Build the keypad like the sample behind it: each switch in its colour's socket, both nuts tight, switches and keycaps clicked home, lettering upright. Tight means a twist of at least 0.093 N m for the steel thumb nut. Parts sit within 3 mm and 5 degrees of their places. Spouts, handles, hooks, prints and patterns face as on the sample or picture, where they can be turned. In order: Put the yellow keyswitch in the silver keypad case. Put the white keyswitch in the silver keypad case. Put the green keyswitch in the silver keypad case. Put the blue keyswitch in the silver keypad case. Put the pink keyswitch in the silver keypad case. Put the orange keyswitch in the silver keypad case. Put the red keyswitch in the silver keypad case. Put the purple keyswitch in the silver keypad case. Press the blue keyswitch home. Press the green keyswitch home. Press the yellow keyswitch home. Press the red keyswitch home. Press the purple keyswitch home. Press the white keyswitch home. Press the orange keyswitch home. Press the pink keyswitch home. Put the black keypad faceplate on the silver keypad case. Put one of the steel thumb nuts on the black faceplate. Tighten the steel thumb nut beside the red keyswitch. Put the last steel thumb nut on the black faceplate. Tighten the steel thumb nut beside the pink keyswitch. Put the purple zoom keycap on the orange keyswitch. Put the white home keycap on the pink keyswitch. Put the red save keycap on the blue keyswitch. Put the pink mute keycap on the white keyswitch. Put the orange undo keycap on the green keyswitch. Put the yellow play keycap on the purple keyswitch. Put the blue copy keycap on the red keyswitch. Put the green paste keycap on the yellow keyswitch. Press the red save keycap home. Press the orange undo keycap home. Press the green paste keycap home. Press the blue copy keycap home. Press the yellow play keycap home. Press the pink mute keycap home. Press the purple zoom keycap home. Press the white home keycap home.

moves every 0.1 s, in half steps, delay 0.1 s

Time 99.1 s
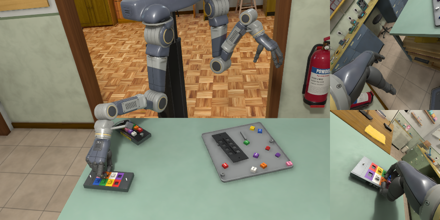C534 R420688434496599484476483404004t519533607i518557608m507545563r490543556l478542551e465670527 L602658569500600500427500569096t515512623i521394624m504394625r487393622l472396602e553673610

hold
Rt500503499i501496498
Rt500500501i500499500
Rt500498500i500501500
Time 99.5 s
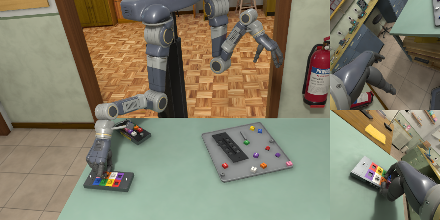C534 R420688434496599484476484404004t519533607i518558608m507545563r490543556l478542551e465670527 L602658569500600500427500569096t515512623i521394624m504394625r487393622l472396602e553673610

Rt500496500i500503500
Rt500495501i499504499
Rt500496500i499507500m500499503r500499502l500499501
Rt499499500i499507500m500499507r500498506l501498505
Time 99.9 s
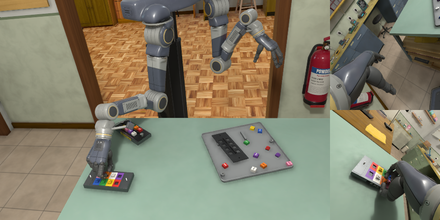C534 R420688434496599484476484404009t519529607i518561608m507545563r490543556l478542551e465670528 L602658569500600500427500569096t515512623i521394624m504394625r487393622l472396602e553673610

Rt498500499m500498507r500499504l500499504
Rt498501499i500501499m500499507r500499503l501498504
Rm500500505r500499505l501499504
Rl501499504
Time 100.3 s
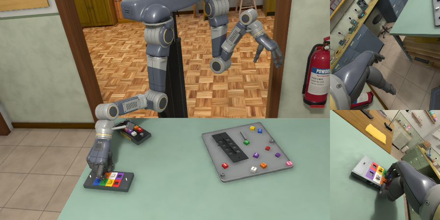C534 R420688434496599484476484404010t517529606i517566607m507543571r490541561l478539555e465670528 L602658569500600500427500569096t515512623i521394624m504394625r487393622l472396602e553673610

Ri500499500r500500504l500501503
Rt501500500l500500502
Rr500500501
R500492502
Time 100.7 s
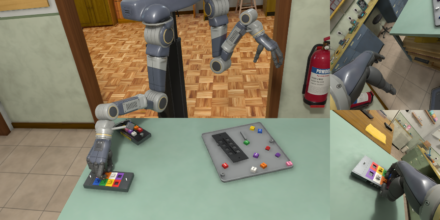C534 R420688434496599484476484404010t518529606i518565607m507544574r490540565l478539559e465670527 L602658569500600500427500569096t515512623i521394624m504394625r487393622l472396602e553673610

R500484502i500499501
R512468503500498500500
R537448508500492500500
R567448511502486500500
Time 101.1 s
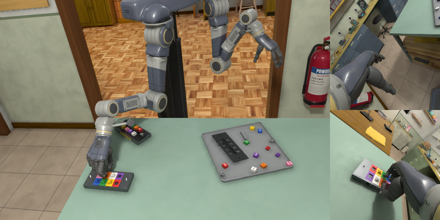C534 R423681434496599484479484404010t518529606i518564608m507544574r490540566l479539560e465670527 L602658569500600500427500569096t515512623i521394624m504394625r487393622l472396602e553673610

R597464513504480500500
R617482516504474500500
R623494516504472500500
R621498516504474498500
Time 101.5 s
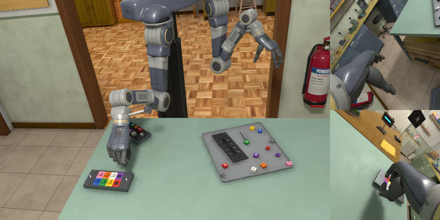C534 R448677437499599487497487401010t518529606i518564608m507544574r490540566l479539560e470671530 L602658569500600500427500569096t515512623i521394624m504394625r487393622l472396602e553673610

R621498516504474498500
R623498516504472500500
R623498516504474500500
R621498516504474500500
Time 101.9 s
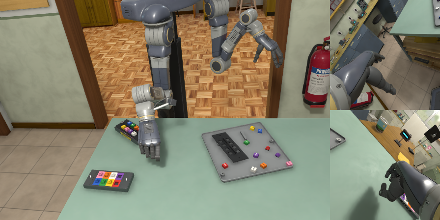C534 R476676441501599490516490402010t518529606i518564608m507544574r490540566l479539560e473672534 L602658569500600500427500569096t515512623i521394624m504394625r487393622l472396602e553673610

R621500516504472500500
R621500516504474500500
R621498514504474500500e495496480
R623498514504474500500e494494470
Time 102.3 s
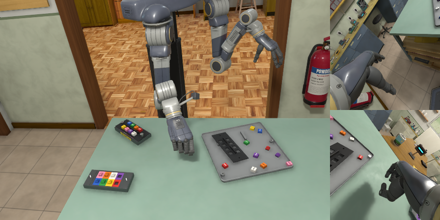C534 R503677444502600493536493407010t518529606i518564608m507544574r490540566l479539560e474672532 L602658569500600500427500569096t515512623i521394624m504394625r487393622l472396602e553672610

R621498516502474500500e501494462
R623498516502472500500
R621498516504474502500
R621498516504474502500
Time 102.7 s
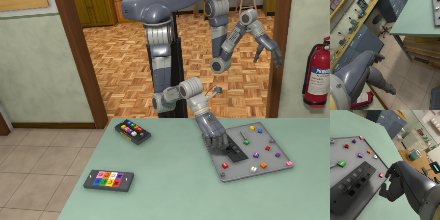C534 R531677448502600496555496416010t518529606i518564608m507544574r490540566l479539560e475670521 L602658569500600500427500569096t515512623i521394624m504394625r487393622l472396602e553673610

R623498516502474500500
R623500516502474500500
R621504516502474502500
R611516512502476500500
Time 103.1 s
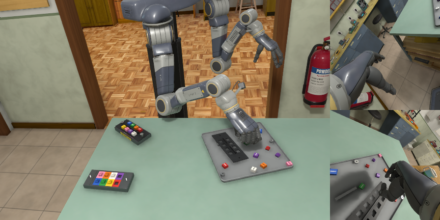C534 R562678452500600499572500431010t518529606i518564608m507544574r490540566l479539560e483664508 L602658569500600500427500569096t515512623i521394624m504394625r487393622l472396602e553673610

R591536512502480500500
R559542508500486500500
R524534504
R504520502
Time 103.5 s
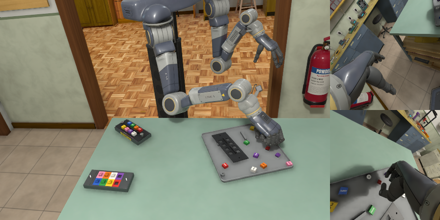C534 R573685453499600500578501437010t518529606i518564608m507544574r490540566l479539560e489662505 L602658569500600500427500569096t515512623i521394624m504394625r487393622l472396602e553673610

R498506500500500498500
hold
hold
hold
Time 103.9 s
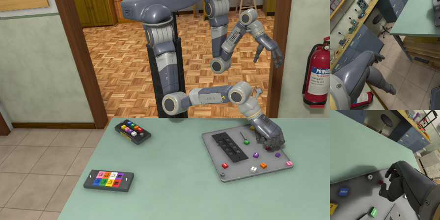C534 R573686453500600500578500437010t518529606i518564608m507544574r490540566l479539560e489662505 L602658569500600500427500569096t515512623i521394624m504394625r487393622l472396602e553673610

hold
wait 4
R498504502e496498496
R498510502500502500500
R498516502
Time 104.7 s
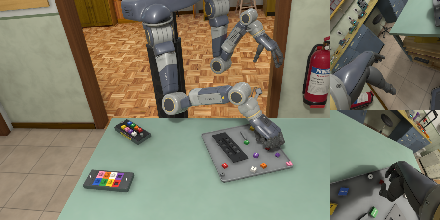C534 R572687453500600500577500436010t518529606i518564608m507544574r490540566l479539560e488662505 L602658569500600500427500569096t515512623i521394624m504394625r487393622l472396602e553673610

R500522504
R500520502
R500512502
R498504502
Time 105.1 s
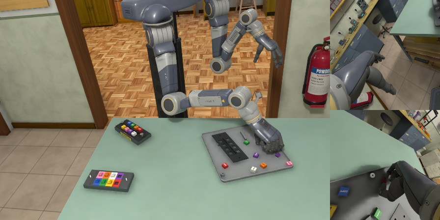C534 R572691453500600500577500436010t518529606i518564608m507544574r490540566l479539560e488663507 L602658569500600500427500569096t515512623i521394624m504394625r487393622l472396602e553673610

R498500502
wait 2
Rt500505500i501494499
hold
Ri501495500
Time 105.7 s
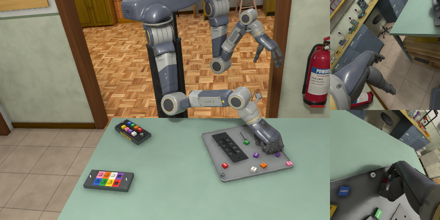C534 R572692453500600500577500436006t518531606i518561608m507544574r490540566l479539560e487663507 L602658569500600500427500569096t515512623i521394624m504394625r487393622l472396602e553673610

Ri501495500
Rt500499499i500499499
Rt500501498i500497497m500500498r500501498l500501498
Rt500505497i500495496m500500497r500500497l501500497
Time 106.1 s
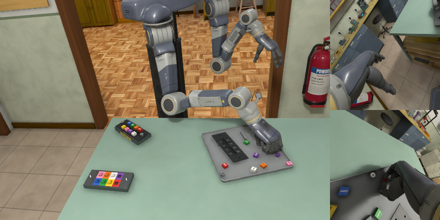C534 R572692453500600500577500436004t518532606i519558608m507544574r490540566l479539560e487663507 L602658569500600500427500569096t515512623i521394624m504394625r487393622l472396602e553673610

Ri501496498m500500497l501501497
Rt500506498i501494498m500500497r500500497l501501497
Rm500500497r500500497
Ri501493497m500500497l500500498
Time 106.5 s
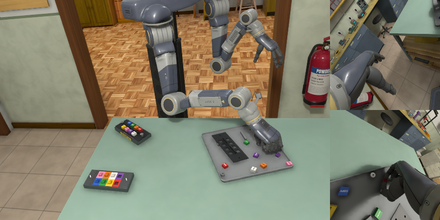C534 R572692453500600500577500436003t518533606i518559608m507544570r490540562l479540556e487663507 L602658569500600500427500569096t515512623i521394624m504394625r487393622l472396602e553673610

Rm500500497r500500497l500500498
hold
R498494502m500500497r500501497l500501498
R498486502
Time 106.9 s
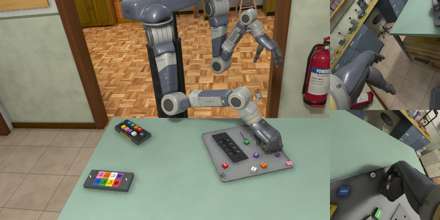C534 R572692453500600500577500436003t518533607i518558608m507544566r490540559l479540553e487663507 L602658569500600500427500569096t515512623i521394624m504394625r487393622l472396602e553673610

R488466499500504500500
R468442494500508498500m500501498r500501498l500501498
R435434488500514496500
R401448483500522496500
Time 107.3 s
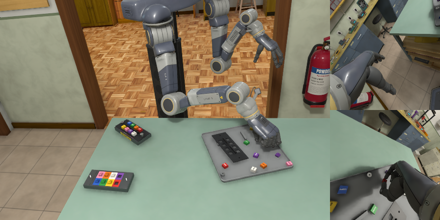C534 R567682452501600500574499433004t518533607i518558608m507544564r490541557l478542551e485663507 L602658569500600500427500569096t515512623i521394624m504394625r487393622l472396602e553673610

R378468478500526496500r499502499
R370486475500528494500
R370496475500528496500
R370500477500528496500
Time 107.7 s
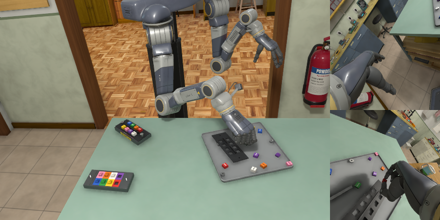C534 R537676446506600499557496418004t518533607i518558608m507545563r490543555l478542551e477668517 L602658569500600500427500569096t515512623i521394624m504394625r487393622l472396602e553673610

R372500477500528496500e475512542
R372500477500528496500e478508536
R372500477498528496500e486508531
R372500477498528496500
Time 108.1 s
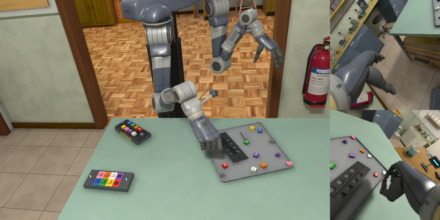C534 R512677441509600497540493409004t518533607i518558608m507545563r490543556l478542551e473671526 L602658569500600500427500569096t515512623i521394624m504394625r487393622l472396602e553672610

R372498477498528496500
R372500479498528496500
R372500479496528496500
R372498477496528496500
